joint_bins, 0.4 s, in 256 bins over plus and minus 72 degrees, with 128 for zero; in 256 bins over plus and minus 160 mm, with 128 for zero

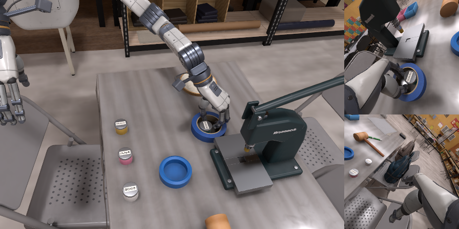R joints 92 18 -82 88 -123 85 -110, 531 2 218, 0 0 -100, 100 0 0, 96, tips 15 -12 123, 21 106 124, 4 106 125, -13 107 122, -28 104 102. L joints 31 44 -12 66 21 -66 40, 518 490 29, 1 0 -100, -70 -71 -1, 23, tips 15 -28 124, 23 -66 125, 6 -66 124, -10 -42 58, -22 -41 54. Torso joints 516. Camera 1001 202 628, -65 21 -73, 24 97 7

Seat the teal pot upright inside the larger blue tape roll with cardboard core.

128 128 128 128 128 128 128 255 128 128 128 128 128 128 128 128 128 128 128 128 128 128 128 128 128 128 128 128 128 128 113 128 130 128 128 127 128 128 124 128 128 129 132 128 128 130 128
